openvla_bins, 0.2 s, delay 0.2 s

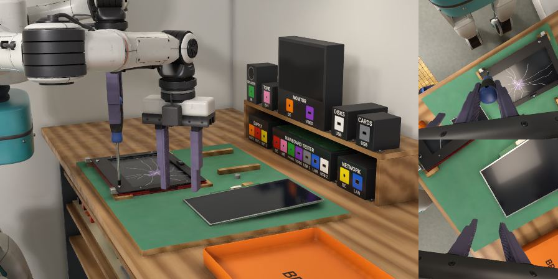R -55 83 1227, 2 97 26, 95 6 -30, 50. L -201 -51 1391, 2 97 26, 0 -26 97, 31. Base. Camera 489, -2 -97 -25

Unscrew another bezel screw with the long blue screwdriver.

128 128 128 128 128 128 100 128 128 128 126 42 105 1 128 128 128
